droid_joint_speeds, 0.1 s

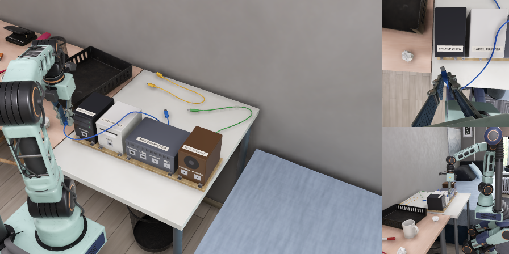R joints -30 -12 5 121 -1 65 17, 305 184 905, 10 3 -99, 31 -95 0, 12. Torso joints 133. Base. Camera -449 -637 1815, 67 32 -66, 46 -89 4

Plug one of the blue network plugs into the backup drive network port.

[-0.50, 0.22, -0.39, 0.38, -0.17, -0.58, 0.87, 0.97, -0.003, 0.000, 0.000, 0.00]
